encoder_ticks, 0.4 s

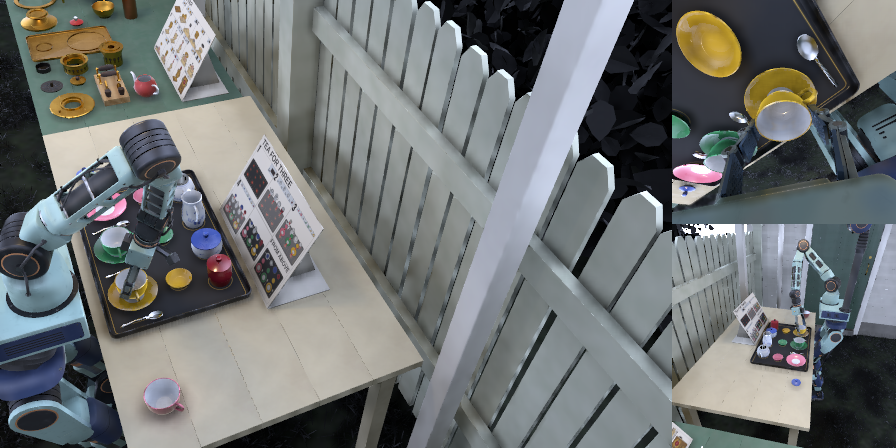R joints 19 45 38 141 -37 21 -100, 228 132 72, -30 17 -94, -49 -87 0, 80. Torso joints 400. Base. Camera 133 -1064 1443, 36 61 -70, 90 -43 9
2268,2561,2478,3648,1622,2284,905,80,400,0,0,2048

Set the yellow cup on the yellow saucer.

2250,2581,2452,3641,1605,2265,911,96,401,0,0,2048
